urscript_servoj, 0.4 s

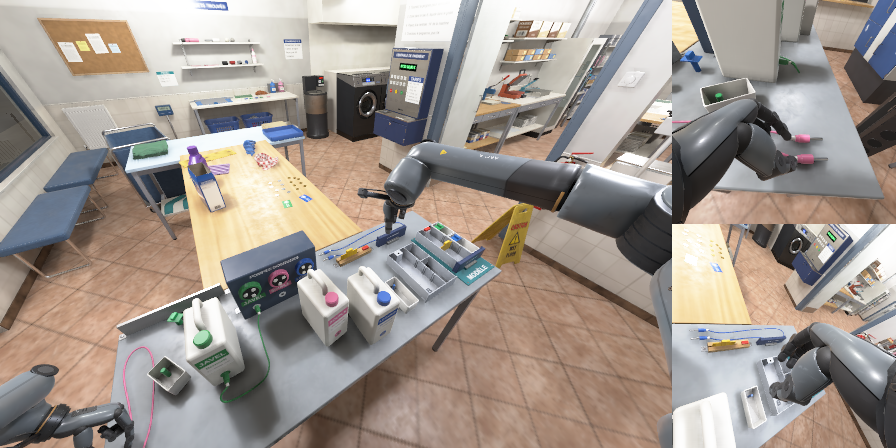R joints 88 57 -83 86 -114 67 -112, 656 -130 1268, 0 -1 -100, 97 -23 0, 34, tips 17 22 124, 26 72 124, 6 72 124, -13 40 67. L joints -7 68 -30 53 131 -76 -75, 185 536 927, -50 -40 -77, -78 59 21, 13, tips 17 -26 123, 25 -67 125, 6 -44 75, -13 -40 66. Torso joints 922. Base. Camera 136 5 1688, 77 3 -63, 4 -100 0
servoj([1.5373, 1.0012, -1.4422, 1.4957, -1.9897, 1.1687, -1.9612]) # right
rq_move(165) # right
set_thumb([0.017, 0.022, 0.124]) # right
set_index([0.026, 0.072, 0.124]) # right
set_middle([0.006, 0.072, 0.124]) # right
set_ring([-0.013, 0.040, 0.067]) # right
servoj([-0.1297, 1.1941, -0.5236, 0.9267, 2.2844, -1.3237, -1.3042]) # left
rq_move(220) # left
set_thumb([0.017, -0.026, 0.123]) # left
set_index([0.025, -0.067, 0.125]) # left
set_middle([0.006, -0.044, 0.075]) # left
set_ring([-0.013, -0.040, 0.066]) # left
set_torso([0.922])
set_base([0.000, 0.000, 0.0000])

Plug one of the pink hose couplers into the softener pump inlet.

set_thumb([0.017, 0.021, 0.123]) # right
set_index([0.026, 0.073, 0.124]) # right
set_ring([-0.013, 0.040, 0.066]) # right
servoj([-0.1398, 1.1956, -0.5219, 0.9365, 2.2849, -1.3162, -1.3062]) # left
rq_move(218) # left
set_thumb([0.017, -0.025, 0.124]) # left
set_index([0.026, -0.067, 0.125]) # left
set_middle([0.006, -0.044, 0.074]) # left
